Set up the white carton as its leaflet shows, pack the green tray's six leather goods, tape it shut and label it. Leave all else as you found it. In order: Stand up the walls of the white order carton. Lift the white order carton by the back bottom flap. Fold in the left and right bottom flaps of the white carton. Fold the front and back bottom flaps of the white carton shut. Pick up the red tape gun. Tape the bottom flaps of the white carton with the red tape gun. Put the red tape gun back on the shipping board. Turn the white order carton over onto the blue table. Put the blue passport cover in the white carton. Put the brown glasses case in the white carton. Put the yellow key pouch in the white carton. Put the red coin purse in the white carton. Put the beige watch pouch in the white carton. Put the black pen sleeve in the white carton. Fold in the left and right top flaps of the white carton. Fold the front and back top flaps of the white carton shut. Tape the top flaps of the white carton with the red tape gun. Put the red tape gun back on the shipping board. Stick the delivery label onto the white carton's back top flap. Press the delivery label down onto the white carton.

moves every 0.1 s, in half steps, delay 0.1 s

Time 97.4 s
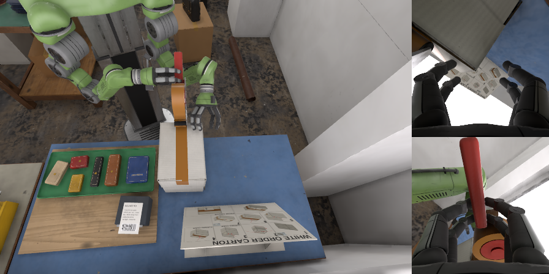C561 R481644403600500505503417444015t518482646i518513646m482516646r482485646e365696422 L511679362501559419577551539083t519548647i518449647m482452647r482548647e470693453

R499514541493498499500i498464478m498455468r498536479 Li500518500
R500514538493500499500i498464478m498455468r498536479 Li500519500
R499514537493500499500i498464477m498455467r498538478
R497506533490500498500i498464478m498459470r498542477
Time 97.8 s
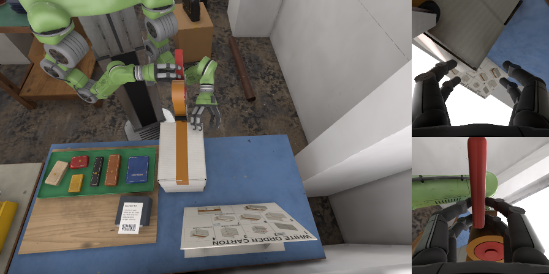C561 R480648411600500505503414450015t519482646i518513646m482512645r482481646e360697422 L511679362501559419577551539083t519548647i518450647m482452647r482548647e470693453

R498512522490500498500i498464478m498459470r498542477 Li500519500
R499510503490498498500i498464478m498459470r498541476 Li500520499
R502506483i498464478m498459470r498542476
R502500470i498464478m498459470r498542476
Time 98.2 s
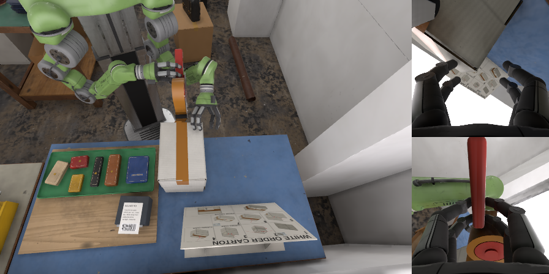C561 R480650412600500506503411454015t519482646i518513645m482512645r482481646e359697422 L511679362501559419577551539082t519548647i518451647m482452647r482548647e470693453

R502500465i498464478m498459470r498542476
R502500465497502499500i498464478m498459470r498542476 Li500520499
R501502468i498464478m498459470r498542476
R500508470i498464478m498460471r498543475
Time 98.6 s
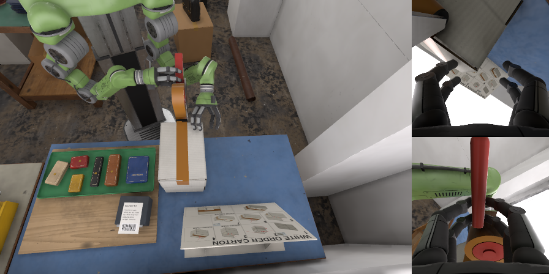C561 R481650405600499505502411454015t520483646i518514646m482510645r482479647e361698423 L511679362501559419577551539082t519548647i518451647m482452647r482548647e470693453

R500514475i498463478m498462472r498544475
R500514479i498463478m498463473r498546474
R502512483i498463478m498464473r498546474
R502508487i498462478m498465474r498547474
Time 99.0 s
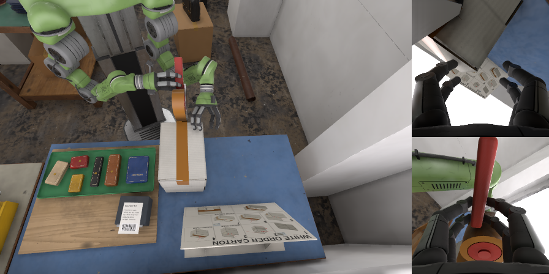C561 R481653402600499506502412452015t520484645i518515646m482508644r482477647e361699424 L511679362502559419577551539082t519548647i518451647m482452647r482548647e470693453

R500504491i498462477m498465474r498547473 Li500521499
Ri498462477m498465474r498547473
Ri498462478m498465475r498547473
Ri498462478m499465475r498548473
R501498502i499462478m499465475r499548473
R500498518i499462478m499465475r499548473
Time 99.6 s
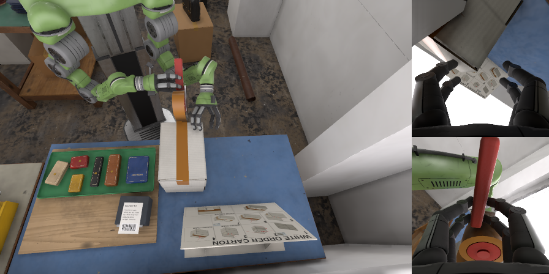C561 R481654401600499506502412452015t521484645i518515646m482508644r482477648e361699424 L511679362502559419577551539081t519548647i518451647m482452647r482548647e470693453

R498494535i499462478m499465475r499547473 Li500521498
R497488549i499462477m499465474r499547472
R497474542498500501500
R498448510509500500500 Li500521499e501508497
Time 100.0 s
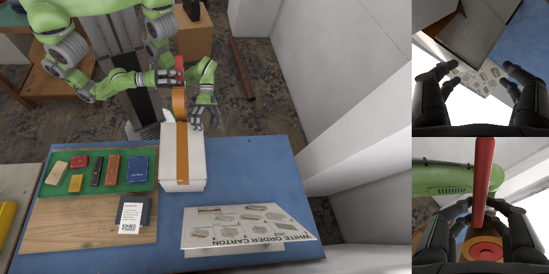C561 R480652409600500505502411454015t520483645i518514645m482510645r482478647e358697423 L511679362501559419577551539080t519548647i518452646m482452647r482548647e470693453

R501430481516498501500
R504422469519498501500
R503422467519500501500 Li500520499
R501422468521502500500
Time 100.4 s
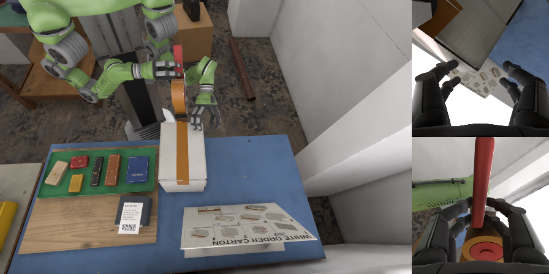C561 R481638405600500506503418442015t520483645i518514645m482510645r482479647e369692420 L511679362501559419577551539080t519548647i518452646m482452647r482548647e470693453

R495430460521500500500 L501504502
R486444439519500501500 L501480502
R476458420519500501500 L501456502
R468468409518502500500e523482463 L500438500i500510499
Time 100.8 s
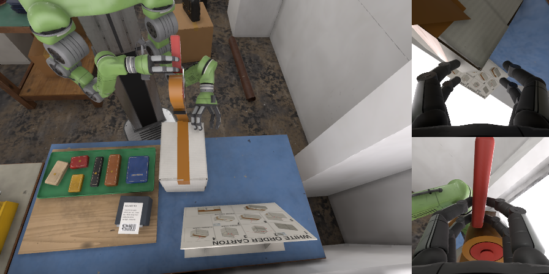C561 R479625394600501506504429430015t520483645i518514645m482510645r482479647e378685415 L512676362502560420577550539067t519548647i518466646m482452647r482548647e472691451

R462476402518502500500e523488454 L498434501i500489501e511478487
R461478401518500500500e523490445 L496434502i500483501e526468473
R461480401516500501500 L496446502i500484501
R461482401517502502500e512480437 L498472501i500491500
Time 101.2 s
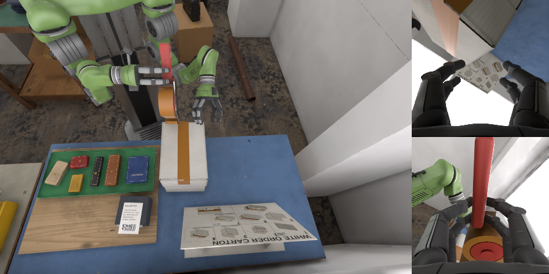C561 R472620373600500506505440420015t520483645i518514645m482510645r482479647e382682404 L512663362503560420578549539075t519548647i518458647m482452647r482548647e477684446

R460486402518502504500
R458494402517504507500t498528484i500462478r500546472e501478434
R457504405515506512500e496476437 L499498503
R453514407516506517500m500463474r500547471
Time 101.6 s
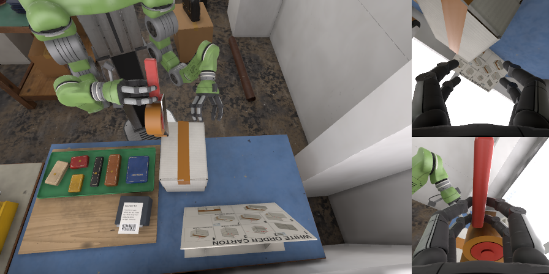C561 R464619351600504505506451413015t519483645i518514646m482511645r482479647e383677390 L512661362502561421578548539080t519548647i518452647m482452647r482548647e477683446

R453524410516506521500
R451536415516508526500
R452540417515508528500r500545472
R451542420515508528500
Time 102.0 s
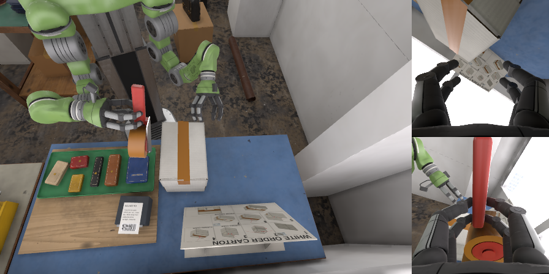C561 R454626332598520502509464407015t519483645i518514646m482511645r482480647e380669380 L512661362502561421578548539080t519548647i518452647m482452647r482548647e477683446

R451544420513508529500r500546471
R453544419513508529500
R453544419513508529500
R453544419514508531500
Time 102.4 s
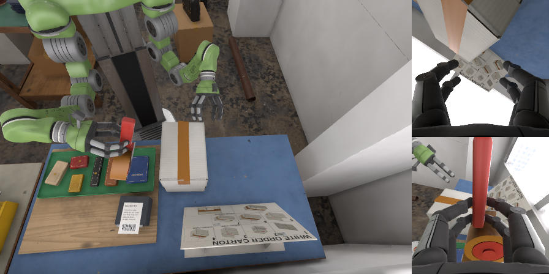C561 R443636314592540501511477403015t519483645i518514646m482511645r482480647e377660370 L512661362502561421578548539080t519548647i518452647m482452647r482548647e477683446

R451544420514508531500
R450546422512508532500
R448552428509508534500
R447558438505506536500
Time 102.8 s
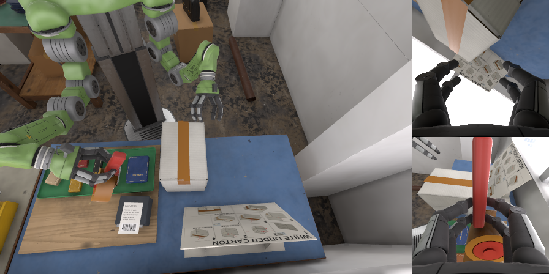C561 R434646298582557502510488401015t519484645i518515646m482512646r482481647e376652362 L512661362503561421578548539080t519548647i518452647m482452647r482548647e477683446

R443562448503504539500
R440568459499502541500i501462477m501460473r501545471
R438572467497500542500
R437574470495498543500
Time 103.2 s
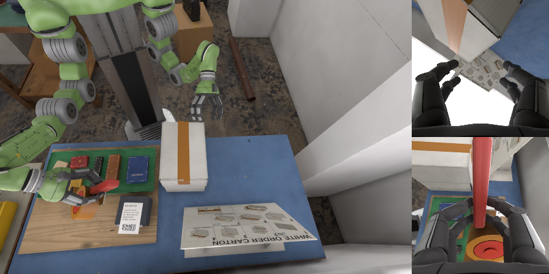C561 R420662285562579503511495401015t519484645i518515646m482513646r482482647e376645353 L512661362503561421578548539080t519548647i518452647m482452647r482548647e477683446

R438574472495496543500t499527485i501461477m501459471r501544471
R439576473494496544500e512506480 Le501502497
R439576473494498544500e512512480
R438576472494498544500e515520481
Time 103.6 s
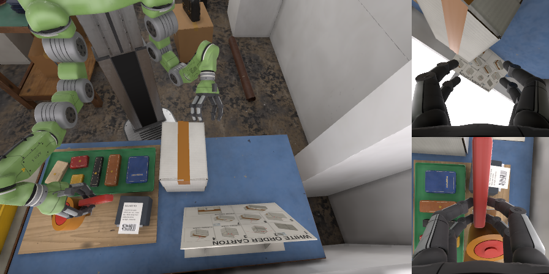C561 R405679278536593502514497401015t519484645i518515646m482513646r482482647e377646349 L512661362503561421578548539080t519548647i518452647m482452647r482548647e477684446

R440576473494496544500e516534478 Le496494502
R444578475493496542500
R456578480494498535500
R474580489496498522500
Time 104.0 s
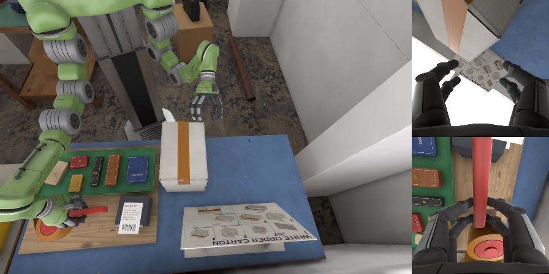C561 R392697272508600500517499401015t519484645i518515646m482513646r482482647e379654346 L512661362503561421578548539080t519548647i518452647m482452647r482548647e477683446

R488576495496498514500
R498568501
R501550502
R502532504e504520500
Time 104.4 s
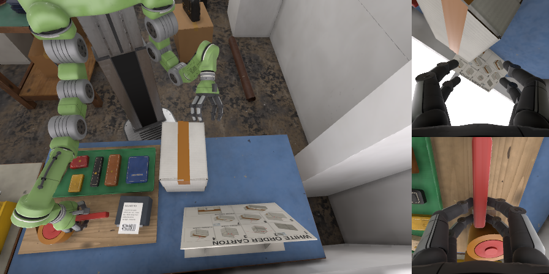C561 R389712270501600500518500402015t519484645i518515646m482513646r482482647e379662347 L512661362503561421578548539080t519548647i518452647m482452647r482548647e477683446

R502516504e504512498
R502506504e504508495 Le503500496
Re503500496
hold
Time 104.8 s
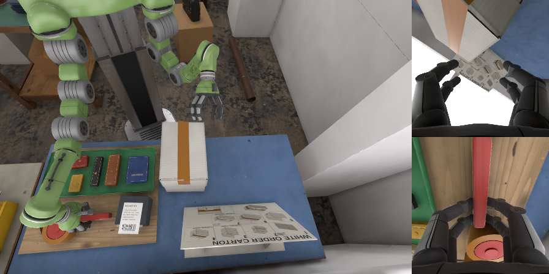C561 R389716270500600499518499402015t519484645i518515646m482513646r482482646e380664347 L512661362503561421578548539080t519548647i518452647m482452647r482548647e477683446

hold
R500500504503500501500t500516493i501476489m501474486r501527487
Rt500502499i500497499m500497499r500503499
Rt500499500i500501500m500501500r500499500
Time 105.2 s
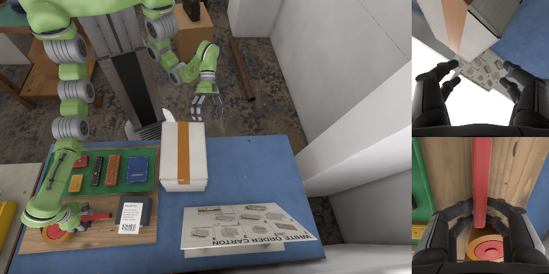C561 R389716270500600500518500402016t519483645i518515646m482513646r482481647e380663347 L512661362503561421578548539080t519548647i518452647m482452647r482548647e477683446

R499498503t500499500i500501500m500501500r500499500
Rt500499500i500501500m500501500r500499500
Rt500498500i500502500m500502500r500499500
Rt500491500i500510499m500512499r500493499
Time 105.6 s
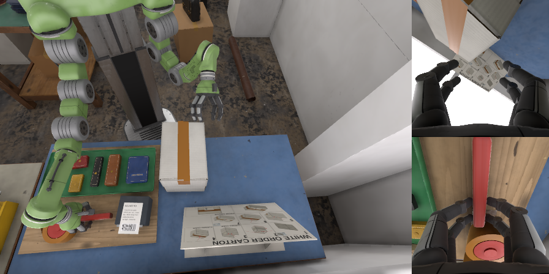C561 R389716270500600500518500402021t519481646i518518647m482516647r482478647e380663347 L512661362503561421578548539080t519548647i518452647m482452647r482548647e477683446

Rt500488501i500513500m500515500r500490500
Rt500491501i500510500m500512500r500492500
Rt500497500r500496500
hold
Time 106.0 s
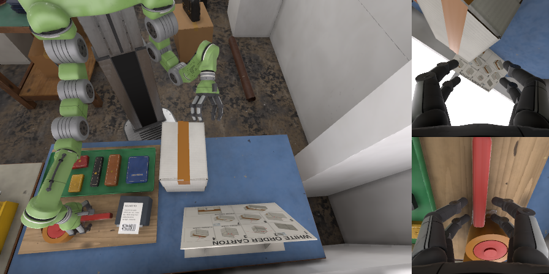C561 R389716270500600500518500402044t519470646i518530647m482530647r482469647e380663346 L512661362502561421578548539080t519548647i518452647m482452647r482548647e477683446

hold
hold
Rt500500501
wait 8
R499496503 L499496503
R499488503e500496500 L499488503e503490496
R500474504e500486500 L499476503e504480495
R500464504e500474500 L499466503e506470495
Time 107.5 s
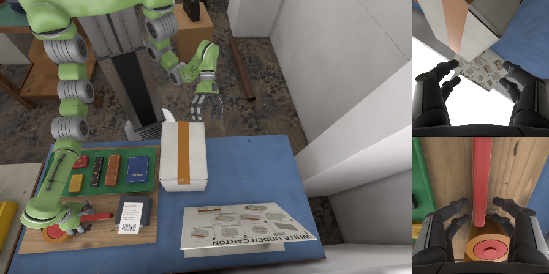C561 R389715270500600500518500402044t519470647i518530647m482530647r482469647e380662347 L512659362502561421578548539080t519548647i518452647m482452647r482548647e477681446

R500464504e499470498 L499464503e504468495
R499468503e499470498 L500470504e504470498
R499472503e499472498 L499474503e502474499
R499474503e500472500 L501476502e502474499
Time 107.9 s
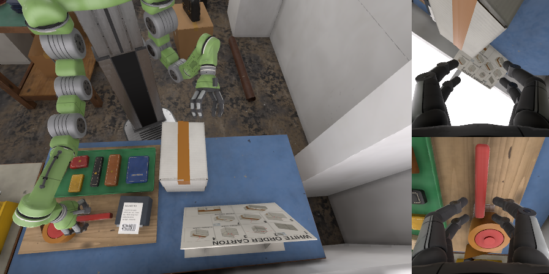C561 R389708270500600500518500402044t519470647i518530647m482530647r482469647e380656346 L512652362502561421578548539080t519548647i518452647m482452647r482548647e477675446

R501472502e500470500 L501472502e502472499
R501470502e500470500 L499470503e502472499
R499470503e500472500 L499470503e502472499
R499470503e500472500 L500472504e502472499
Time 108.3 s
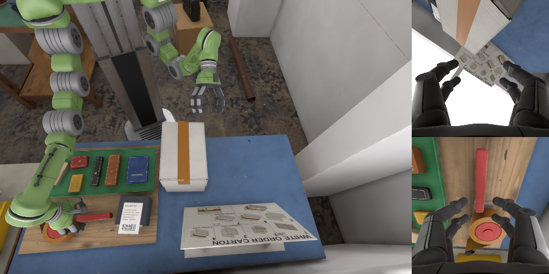C561 R389702270500600500518500402044t519470647i518530647m482530647r482469647e380650346 L511647362502561421578548539080t519548647i518452647m482452647r482548647e477669446

R499472503e500472500 L500474504e502474499
R502472504e500472500 L499474503e502474499
R502470504e500472500 L501472502e503472496
R499472503e500472500 L501474502e502474499
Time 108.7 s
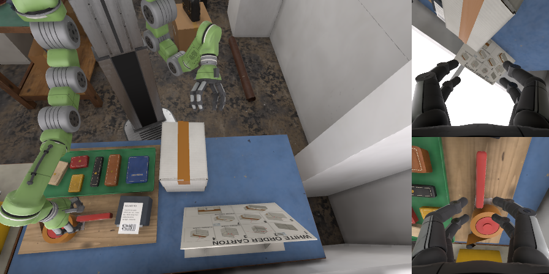C561 R389696270500600500518500402044t519470647i518530647m482530647r482469647e380644346 L511641362502561421578548539080t519548647i518452647m482452647r482548647e477663446

R499472503e500472500 L499474503e502474499
R499470503e500472500 L499472503e502472499
R499472503e500472500 L499472503e502474499
R499474503e500472500 L499474503e502474499
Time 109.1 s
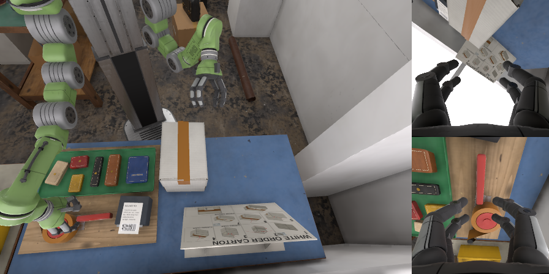C561 R389691270500600500518500402044t519470647i518530647m482530647r482469647e380639346 L512635362502561421578548539080t519548647i518452647m482452647r482548647e477657446

R500472504e500472500 L499474503e504474498
R502472504e500472500 L500472504e504474498
R501472502e500474500 L502472504e504474498
R499474503e499476498 L501474502e502474499
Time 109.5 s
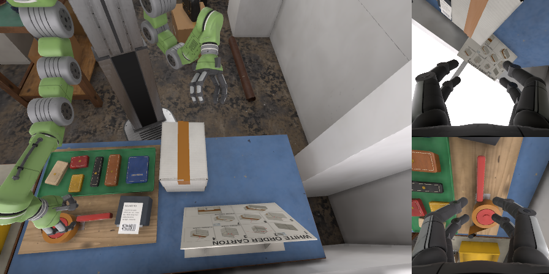C561 R389685270500600500518500402044t519470647i518530647m482530647r482469647e380633346 L512630362502561421578548539080t519548647i518452647m482452647r482548647e477652446

R499474503e500474500 L499476503e502476499
R499474503e500474500 L499476503e502476499
R499474503e500474500 L499474503e504476498
R500474504e500474500 L499474503e504476498
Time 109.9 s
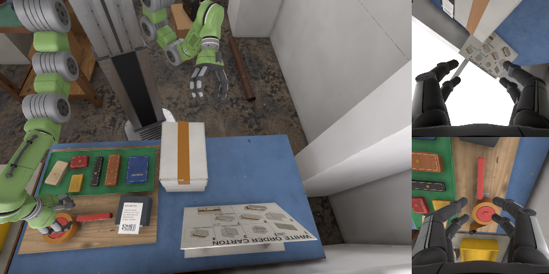C561 R389680270500600500518500402044t519470647i518530647m482530647r482469647e380628346 L512625362502561421578548539080t519548647i518452647m482452647r482548647e477647446

R502474504e500474500 L499474503e502476499
R502474504e500474500 L500476504e502476499
R499480503e500478500 L500484504e500480500
R499490503e500484500 L501492502e499488503
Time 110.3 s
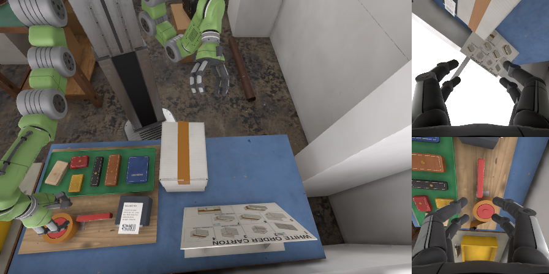C561 R389676270500600500518500402044t519470647i518530647m482530647r482469647e380624347 L511620362502561421578548539080t519548647i518452647m482452647r482548647e477643446

Le500496500
L499498503
hold
hold
